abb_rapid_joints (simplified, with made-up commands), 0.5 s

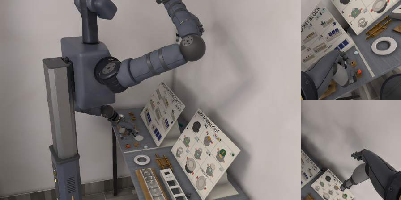R joints 126 43 -76 109 -94 97 -118, 475 -145 695, 15 1 -99, 99 6 15, 96, tips 15 -12 123, 21 106 124, 4 106 125, -13 107 122, -28 104 102. L joints -28 18 -39 118 -28 -50 37, 274 61 60, 7 -2 -100, -97 25 -7, 11, tips 18 -28 107, 17 -66 108, 7 -43 74, -10 -40 66, -22 -39 59. Torso joints 859. Base. Camera -387 -1243 1006, 47 77 -43, 86 -51 4
T_ROB_R: MoveAbsJ [125.6,43.1,-75.7,109.1,-93.6,97.0,-117.7], v10, fine, tool0;
T_ROB_R: g_MoveTo 96.0;
T_ROB_R: Set_thumb [15.0,-12.1,123.1];
T_ROB_R: Set_index [21.1,105.7,124.2];
T_ROB_R: Set_middle [3.9,106.3,125.3];
T_ROB_R: Set_ring [-12.5,106.7,121.6];
T_ROB_R: Set_little [-28.2,104.4,102.2];
T_ROB_L: MoveAbsJ [-27.6,17.5,-38.8,117.7,-28.1,-50.3,37.1], v10, fine, tool0;
T_ROB_L: g_MoveTo 11.0;
T_ROB_L: Set_thumb [17.5,-28.5,106.7];
T_ROB_L: Set_index [17.4,-65.7,107.9];
T_ROB_L: Set_middle [6.5,-43.2,73.7];
T_ROB_L: Set_ring [-9.9,-40.1,65.8];
T_ROB_L: Set_little [-21.7,-39.3,59.4];
Set_torso [859.0];
Set_base [0.0,0.0,0.0];

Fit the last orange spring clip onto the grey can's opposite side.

T_ROB_R: MoveAbsJ [125.6,43.2,-75.6,109.1,-93.6,97.0,-117.7], v10, fine, tool0;
T_ROB_R: Set_thumb [14.9,-12.0,123.1];
T_ROB_L: MoveAbsJ [-27.8,16.9,-38.7,115.3,-29.3,-48.2,38.1], v20, fine, tool0;
T_ROB_L: g_MoveTo 11.2;
T_ROB_L: Set_thumb [17.5,-28.6,106.7];
T_ROB_L: Set_index [17.3,-66.0,108.2];
T_ROB_L: Set_middle [6.5,-43.2,73.4];
T_ROB_L: Set_ring [-10.0,-40.1,65.8];
T_ROB_L: Set_little [-21.5,-39.3,59.5];
